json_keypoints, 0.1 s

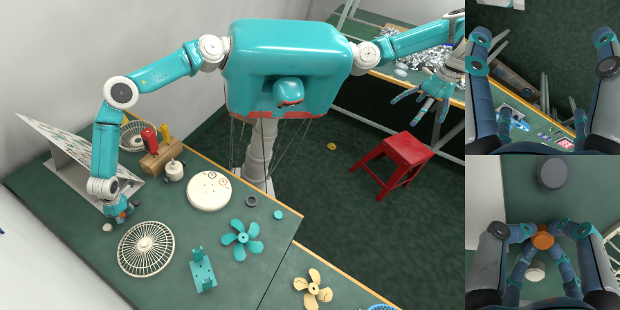R 396 -615 16, 0 -1 -100, 98 22 -1, 22, tips 0 -18 122, 17 0 122, 0 17 122, -17 0 123. L 262 398 427, -1 0 -100, -79 61 0, 126, tips 0 73 123, 73 0 123, 0 -73 123, -73 0 123. Base. Camera 815 -291 901, -62 11 -78, 8 99 8
{"right": {"points": [396.0, -613.5, 136.2, 375.4, -619.3, 16.4, 416.0, -610.3, 16.1], "thumb": [0.0, -17.5, 122.2], "index": [17.4, 0.0, 122.4], "middle": [0.0, 17.5, 122.5], "ring": [-17.3, 0.0, 122.6]}, "left": {"points": [263.0, 398.4, 547.0, 204.3, 442.8, 427.3, 319.8, 353.3, 426.7], "thumb": [0.0, 72.7, 123.1], "index": [72.8, 0.0, 123.1], "middle": [0.0, -72.8, 123.1], "ring": [-72.8, 0.0, 123.1]}, "base": [0.0, 0.0, 0.000]}

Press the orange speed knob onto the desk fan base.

{"right": {"points": [396.1, -613.3, 136.2, 383.2, -617.4, 16.3, 408.3, -611.8, 16.2], "thumb": [0.0, -4.6, 116.5], "index": [-0.3, 0.0, 113.2], "middle": [0.0, -1.1, 113.3], "ring": [1.4, 0.0, 112.9]}, "left": {"points": [263.1, 398.5, 546.9, 204.3, 442.8, 427.3, 319.8, 353.4, 426.6]}, "base": [-0.1, 0.0, 0.000]}
